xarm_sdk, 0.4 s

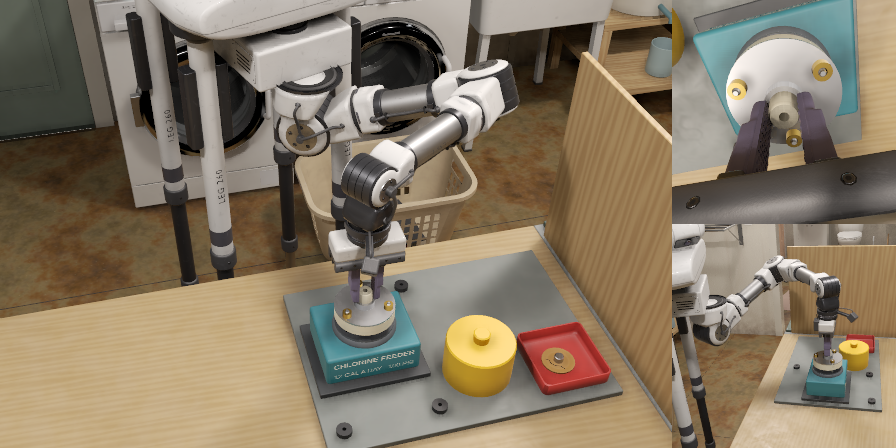R 632 -132 162, 0 -1 -100, -31 -95 1, 23. Base. Camera 1411 -679 1110, -64 41 -65, 54 84 0
arm.set_servo_cartesian([632.4, -131.6, 162.5, 179.5, -0.1, -18.3])
arm.set_gripper_position(178)
base.move(0.0, 0.0, 0.0)

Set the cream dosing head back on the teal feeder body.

arm.set_servo_cartesian([631.9, -131.3, 154.4, 179.5, -0.1, -18.4])
arm.set_gripper_position(72)
base.move(0.1, 0.1, 0.0)
